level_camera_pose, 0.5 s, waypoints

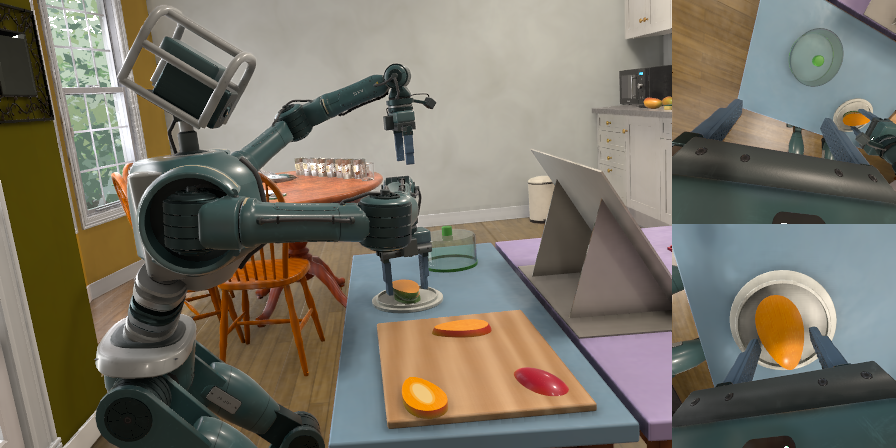R 109 402 1267, 0 100 1, 97 0 24, 68. L 163 159 1588, 0 100 0, 10 0 -100, 110. Base. Camera 1199, -2 19 98, 99 11 0
R527601567500600501597500524068 L541540647500600500510500400110 B500500500

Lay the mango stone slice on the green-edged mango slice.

R527595561500600501597500524068
